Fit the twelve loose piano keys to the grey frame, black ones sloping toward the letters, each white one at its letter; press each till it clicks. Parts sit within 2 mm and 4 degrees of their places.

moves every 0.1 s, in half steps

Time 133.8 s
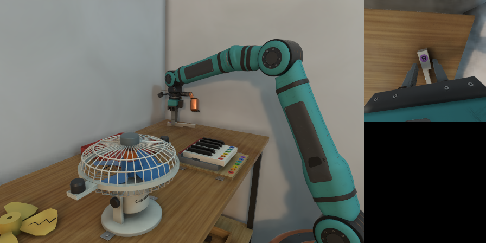C515 R488587567500600500522500598038

hold
hold
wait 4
R502494496
R503490494500496500500
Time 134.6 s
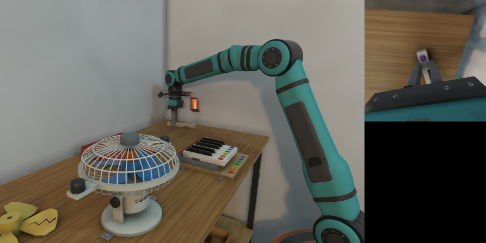C515 R488587567500600500522500598022

R506482489500492500500
R515474475501480501500
R523468460501468501500
R533466439500452500500
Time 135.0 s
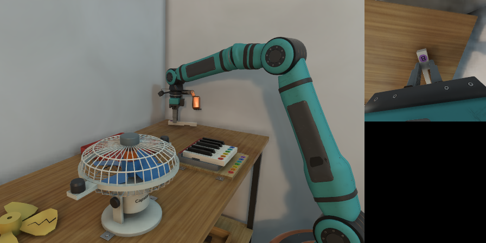C515 R490584564500600500513500599022

R541466424500440500500
R547468410500430500500
R552470403500424500500
R555472400500420500500
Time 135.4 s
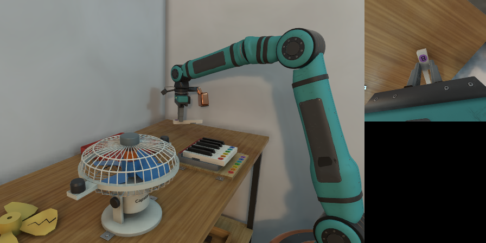C515 R497579550500600500475500597022

R556474402500420500500
R556474402500420500500
R555474400500420500500
R555474400501418499500
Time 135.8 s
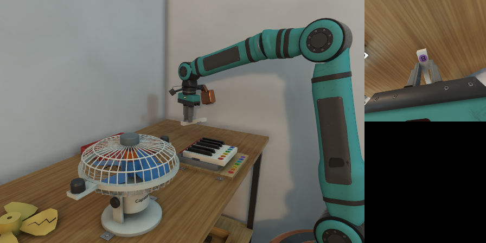C515 R506576534500600500434500575022

R555476400501418499500
R555478400500418500500
R555478400499420499500
R555480400499420499500
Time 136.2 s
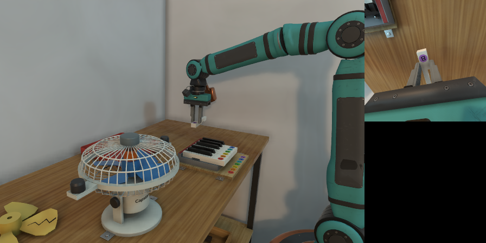C515 R515572518500600500407500536022

R555480400500420500500
R556482399500420500500
R556482399499420501500
R555484400499420501500
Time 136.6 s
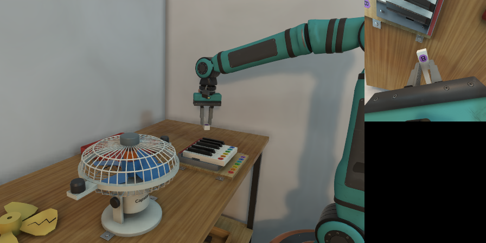C515 R524569501500600500401500489022

R555486400500418500500
R556490402500418500500
R556494402499420499500
R555498406499424499500
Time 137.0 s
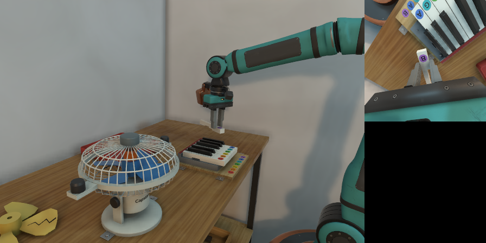C515 R533568484500600501417500445022

R549504411499428499500
R542510425499440501500
R533514442499452501500
R524516461499468501500
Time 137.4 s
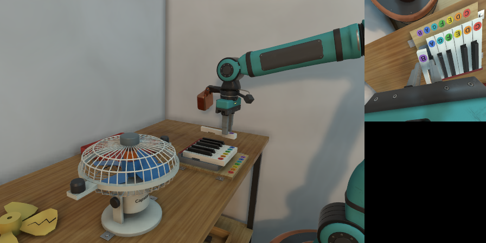C515 R541569471500600500443500418022

R514516476500480500500
R508512488
R503506494500496500500
hold
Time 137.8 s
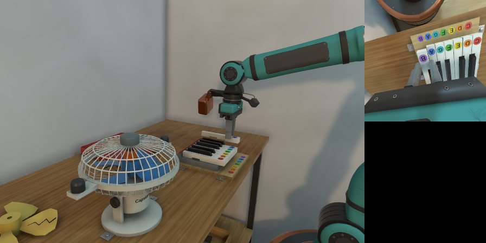C515 R542572468500600500450500413022

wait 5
R503498500
hold
hold
R503504500499500501500
R503510500
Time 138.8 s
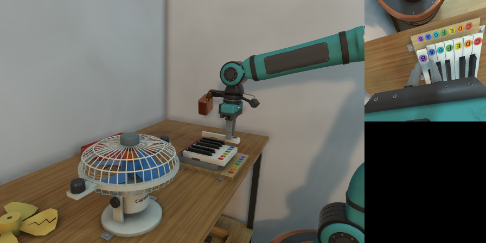C515 R542573468500600500450500413022

R503516500
R503520500
R500522500
R500522500
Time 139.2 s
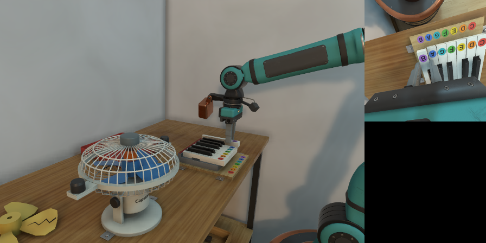C515 R542576469500600499450499413022

R500516500
R501512499
hold
hold
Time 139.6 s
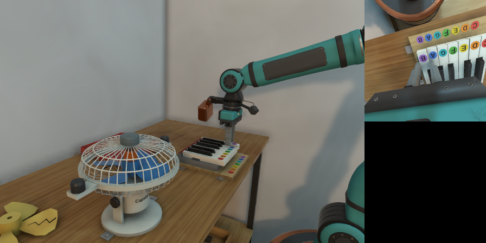C515 R542578468500600499450499413022

hold
hold
R501498499500500500510
R501498499500500500507
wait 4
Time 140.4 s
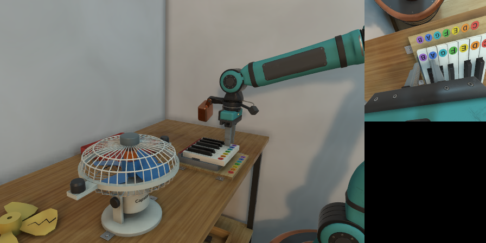C515 R542578468500600499450499413029

R500494500
R499486501500498500500
R497482503
R499486501501498499500
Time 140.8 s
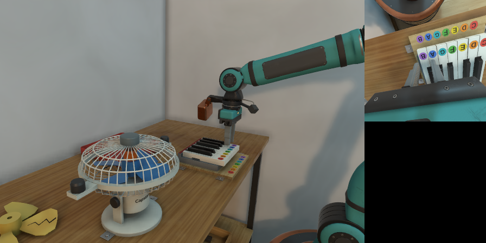C515 R542577469500600499451499413029

hold
hold
hold
R500498500500500500471
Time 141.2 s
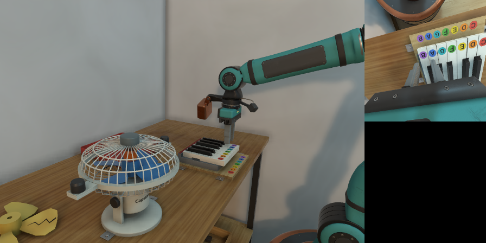C515 R542576469501600500451500413029

hold
hold
hold
hold
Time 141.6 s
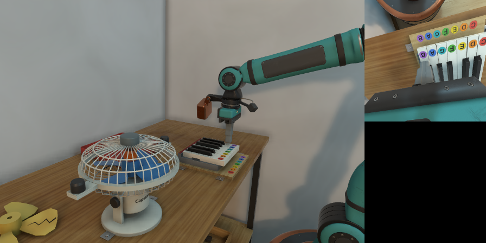C515 R541576469501600500451500413000

R501506499
R501516499
R501524499
R503526500
